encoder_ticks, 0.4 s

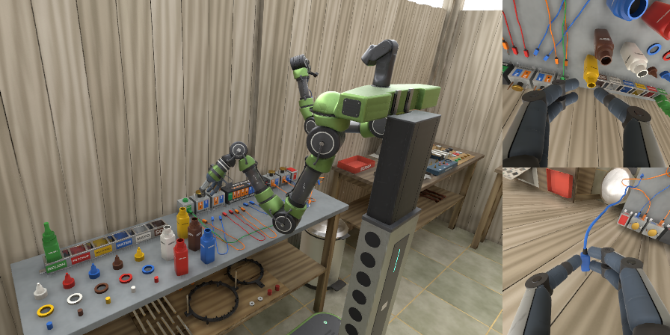R joints -3 70 88 -66 -99 -155, 687 -359 642, 26 -49 -84, -27 80 -54, 8, tips 0 -14 144, 12 11 146, -12 11 146. L joints 24 11 132 -36 -104 -115, 481 460 271, 43 12 -90, -20 98 3, 22, tips 0 20 145, 12 -19 147, -12 -19 147. Torso joints 698. Base. Camera -559 1152 902, 69 -62 -38, -65 -76 5
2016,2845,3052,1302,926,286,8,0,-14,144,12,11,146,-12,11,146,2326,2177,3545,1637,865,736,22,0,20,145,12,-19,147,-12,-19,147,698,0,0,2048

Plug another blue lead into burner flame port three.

2016,2845,3054,1301,927,285,0,0,2,138,12,-4,139,-12,-2,140,2326,2177,3545,1637,865,736,22,0,20,145,12,-19,147,-12,-19,147,698,0,0,2048
